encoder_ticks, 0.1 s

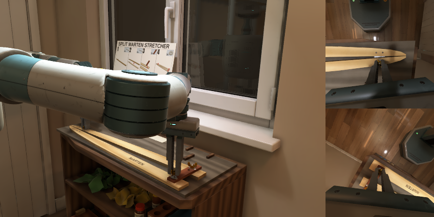R joints 77 81 -82 117 -94 86 -168, 463 -487 59, 0 1 -100, -40 92 1, 12. L joints 82 33 -90 117 -98 89 -90, 517 112 41, 0 0 -100, -12 99 0, 12. Torso joints 710. Base. Camera -118 -1000 453, 69 68 -25, 70 -71 1
2920,2970,1111,3378,975,3022,140,12,2981,2422,1021,3374,930,3059,1029,12,710,0,0,2048

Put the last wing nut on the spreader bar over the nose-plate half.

2914,2968,1109,3376,971,3016,151,0,2982,2422,1021,3374,930,3059,1031,0,710,0,0,2048
